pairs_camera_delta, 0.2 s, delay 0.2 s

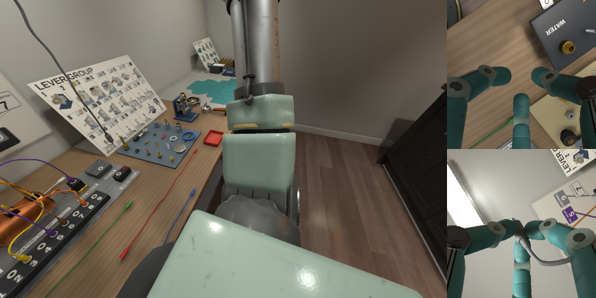R -313 -352 158, -63 -20 75, -46 88 -15, 10, tips 0 -15 144, 10 6 145, -10 7 145. L -394 472 73, -10 89 44, -33 39 -86, 25, tips 0 20 147, 17 -10 147, -18 -10 147. Base. Head -70 42. Camera 548, 0 -74 -68

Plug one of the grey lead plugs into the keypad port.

R: position x=+0 y=+0 z=+0 rotation rx=-0.1 ry=+0.0 rz=+0.0 grip=-10 thumb thumb_x=+1 thumb_y=+2 thumb_z=+0 index index_x=-12 index_y=-3 index_z=-6 middle middle_x=+9 middle_y=-2 middle_z=-4 | L: grip=-1 thumb thumb_x=+0 thumb_y=+0 thumb_z=+0 index index_x=+0 index_y=+0 index_z=+0 middle middle_x=+0 middle_y=+0 middle_z=+0 | base forward=+0 left=+0 turn_left=+0.0 | head pan=+0.1 tilt=+0.0
